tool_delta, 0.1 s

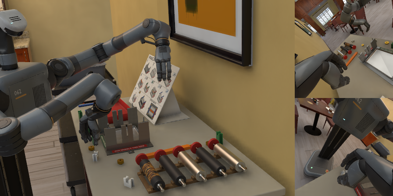R -248 545 1239, -1 100 0, -73 -1 68, 29, tips 17 24 123, 26 70 125, 6 70 124, -15 70 121. L 31 412 1581, 0 100 -1, -3 1 100, 20, tips 17 -28 123, 25 -66 124, 6 -65 125, -14 -66 121. Base. Camera 666, -2 31 95, 100 8 0

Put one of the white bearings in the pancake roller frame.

R474530523501500465501t500500500i500500500m500500499r500500500 L461511474499499474501t500500500i500500500m500500500r500501500 B500500500
